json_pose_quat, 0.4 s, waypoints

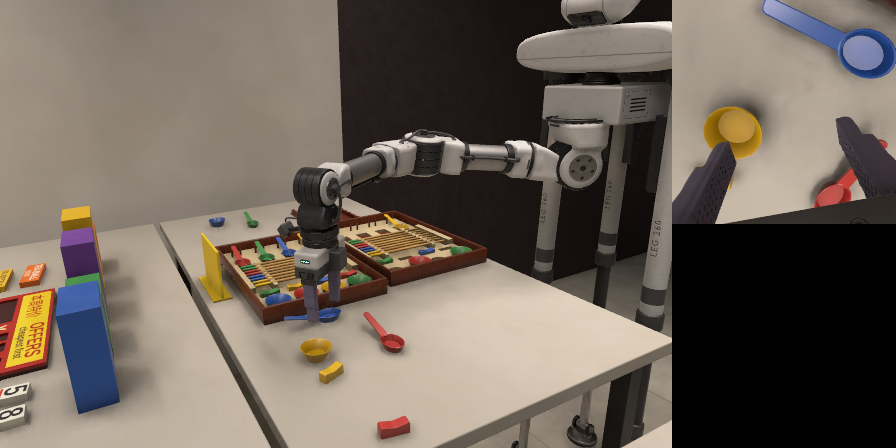R 899 20 80, -1 0 -100, -79 -61 1, 76. Base. Camera 1232 778 492, -41 -86 -30, -89 44 -4
{"arm": {"position": [0.899, 0.020, 0.080], "rotation": [0.003, 0.897, -0.442, -0.006], "gripper": 0.076}, "base": [0.000, 0.000, 0.000]}

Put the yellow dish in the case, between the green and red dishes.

{"arm": {"position": [0.935, 0.058, 0.072], "rotation": [0.006, 0.914, -0.406, -0.001]}}
